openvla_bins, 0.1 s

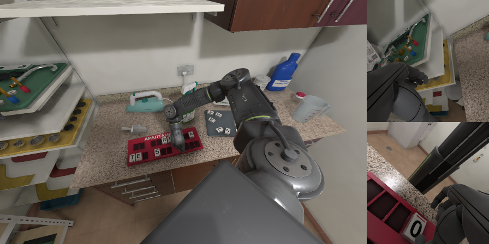R -15 130 652, 0 67 75, 25 72 -64, 32, tips 13 9 91, 13 70 92, 5 37 59, -9 34 52, -18 33 47. L -449 16 292, 0 67 74, 66 56 -50, 81, tips 13 10 103, 18 -89 104, 3 -90 105, -11 -90 102, -24 -88 86. Base. Head -41 48. Camera 1524, 0 -67 -75

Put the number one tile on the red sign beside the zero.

130 132 122 128 128 128 100 128 128 128 128 128 128 128 127 130 128 128 129 128 128 128 128 128 128 128 128 128 255 128 128 128 128 128 128 128 128 128 128 128 128 128 128 128 128 128 128 128 128
